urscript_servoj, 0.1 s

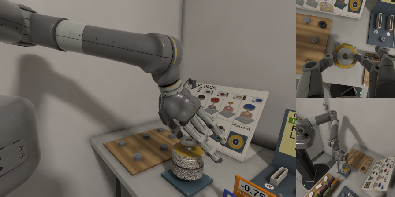R joints -39 85 -80 132 97 77 0, 512 -246 146, 39 -27 -88, -54 -84 2, 50, tips 0 -38 176, 30 95 176, 0 36 178, -30 106 172. Torso joints 911. Base. Camera 10 -256 374, 94 26 -21, 27 -96 1
servoj([-0.6888, 1.4813, -1.3935, 2.3082, 1.6971, 1.3516, -0.0044])
rq_move(171)
set_thumb([0.000, -0.038, 0.176])
set_index([0.030, 0.095, 0.176])
set_middle([0.000, 0.036, 0.178])
set_ring([-0.030, 0.106, 0.172])
set_torso([0.911])
set_base([0.000, 0.000, 0.0000])

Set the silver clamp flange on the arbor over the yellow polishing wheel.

servoj([-0.6875, 1.4927, -1.3784, 2.3059, 1.7186, 1.3480, -0.0063])
rq_move(196)
set_thumb([0.000, -0.028, 0.174])
set_middle([0.000, 0.020, 0.174])
set_ring([-0.030, 0.108, 0.171])
